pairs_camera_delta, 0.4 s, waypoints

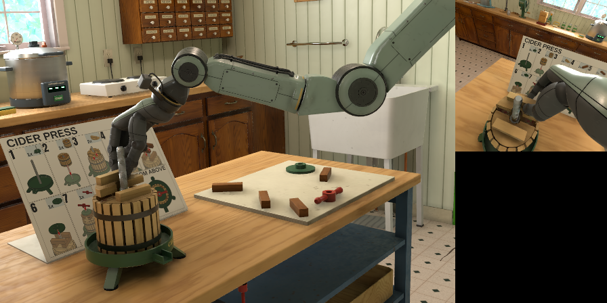R -224 37 1138, -20 98 -6, -73 -11 67, 3, tips 21 41 148, 22 73 149, 9 54 76, -13 52 68. Base. Camera 482, -5 -97 -23

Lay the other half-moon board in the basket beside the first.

position x=+5 y=+6 z=-1 rotation rx=-0.5 ry=+0.3 rz=+2.0 grip=-3 thumb thumb_x=+2 thumb_y=+10 thumb_z=-3 index index_x=+2 index_y=-10 index_z=-3 middle middle_x=+0 middle_y=+0 middle_z=+0 ring ring_x=+0 ring_y=+0 ring_z=+0
